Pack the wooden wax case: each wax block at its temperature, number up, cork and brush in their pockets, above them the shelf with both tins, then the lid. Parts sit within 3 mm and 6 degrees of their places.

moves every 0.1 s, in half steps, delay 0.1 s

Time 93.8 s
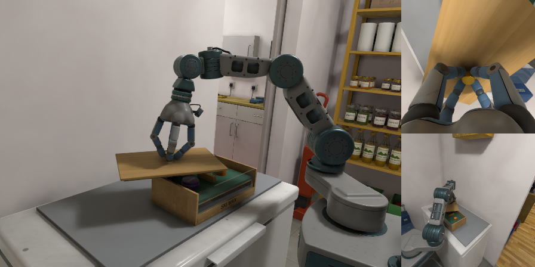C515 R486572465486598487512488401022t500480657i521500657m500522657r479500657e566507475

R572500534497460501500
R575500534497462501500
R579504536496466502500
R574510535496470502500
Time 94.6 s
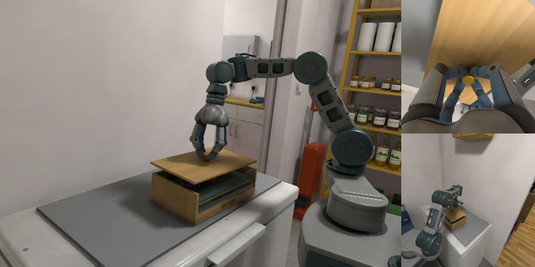C515 R513576477491597478554486417022t500480657i521500657m500522657r479500657e587504482

R500500500i468501479r532501479
hold
Rt500521489i467501479r532501479
Ri467501479r532501479
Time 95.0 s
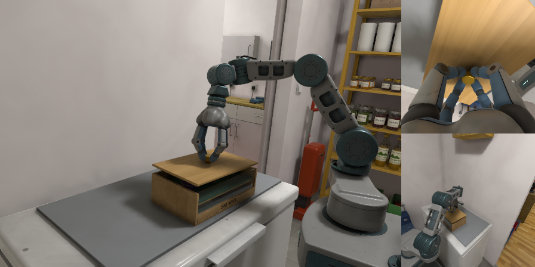C515 R514577477491597477555486418022t500480657i521500657m500522657r479500657e587505482

R500502500i467501479r532501479
R500510500503500499500i467501479r532501479
R500514500i467501479r532501479
R498516499503500499500i467501478r532501478
R500516500i467501478r532501478
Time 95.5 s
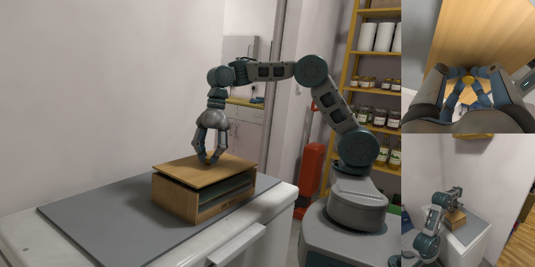C515 R514579477492597479555486418022t500480657i521500657m500522657r479500657e587506482

R500514500i467501478r532501479
R500512500t500511495i482501491m500482491r517501491
Rt500499500i500500501m500500501r500500501
Rt500498500i502500500m500502500r498500500
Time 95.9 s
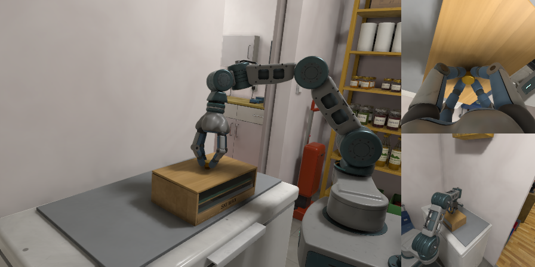C515 R514582478492597479555487417023t500480657i521500657m500522657r479500656e587507481

Rt500496500i504500500m500504500r496500500
Ri504500499m500504499
hold
Rt500499500m500501500r500500499
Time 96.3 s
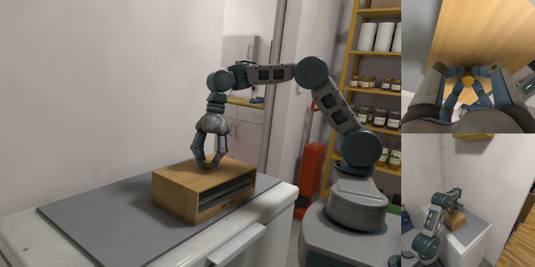C515 R514583478492597479555487417031t500476657i524500657m500526657r475500657e587507481

Rm500499500
hold
Ri502500501
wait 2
R501478498
R504456498t500493500i507500501m500506500r494500501
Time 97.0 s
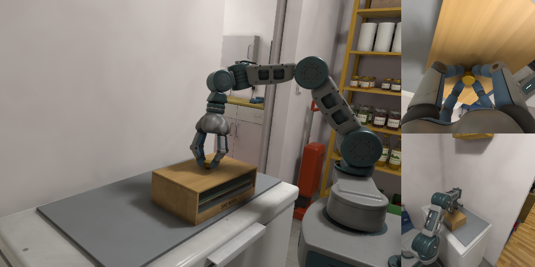C515 R514582477492597479555487417032t500475657i526500657m500526657r475500656e587507481

R510436494507500504500t500481500i518500500m500518500r482500501
R519430490515500511500t500475500i523500500m500524500r475500501
R530430483521502516500t500481500
R537436480525504521500m500511500
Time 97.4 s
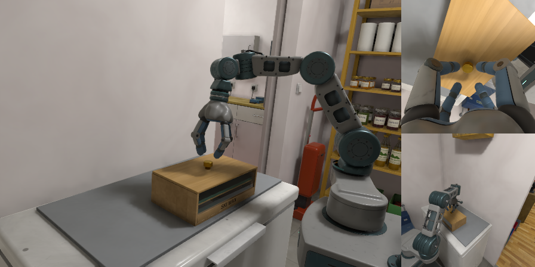C515 R516571477488598484555493417063t500458657i541500658m500540657r460500657e593503478

R542442475527504522500
R545446473527502522500i502500500e599464444
R546452476524502518500e589466470
R543460481520502514500e569476491
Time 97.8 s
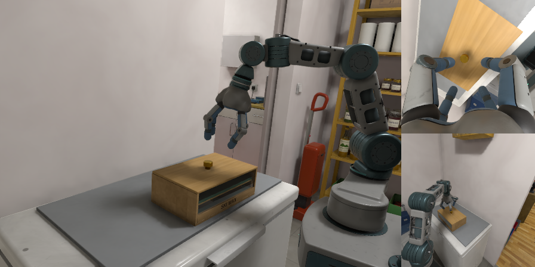C515 R524558472473596502552517416083t500449657i551500657m500551657r449500657e614496465

R527476490512502507500e538488501
R509492496
hold
R498502499500500500500
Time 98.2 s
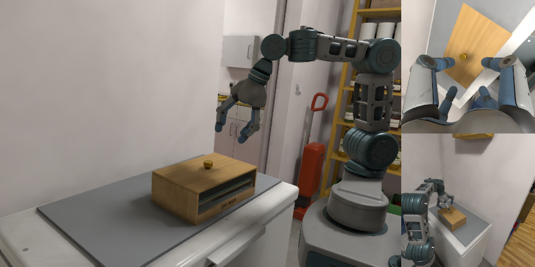C515 R530552470466593511550528418083t500449657i551500657m500551657r449500657e623493464

hold
hold
hold
hold
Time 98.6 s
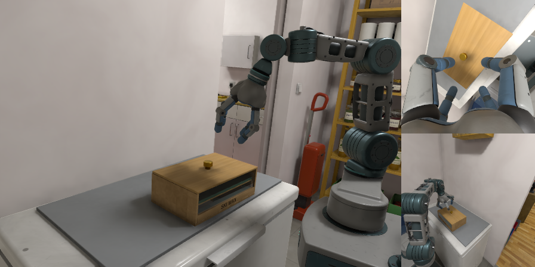C515 R530553469466593511550528418083t500449657i551500657m500551657r449500657e623493464

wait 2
R499502502
hold
R500500500
hold
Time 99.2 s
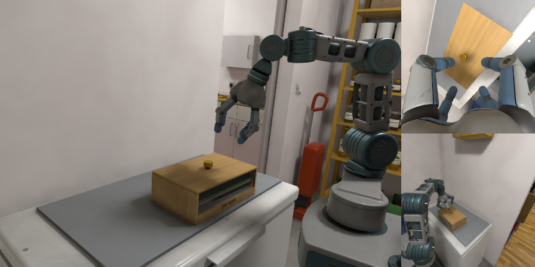C515 R530553470466593511550528418083t500449657i551500657m500551657r449500657e623493464

hold
hold
hold
hold
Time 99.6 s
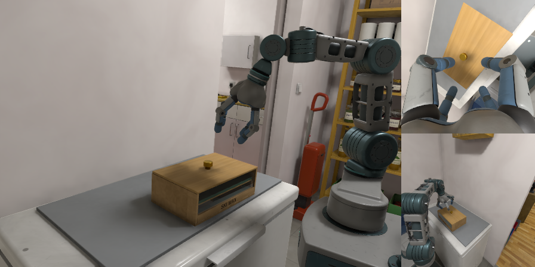C515 R530553470466593511550528418083t500449657i551500657m500551657r449500657e623493464

hold
hold
hold
hold
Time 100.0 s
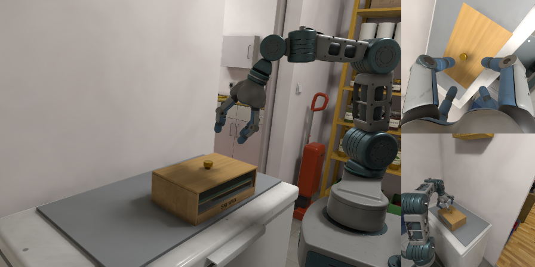C515 R530553470466593511550528418083t500449657i551500657m500551657r449500657e623493464

done
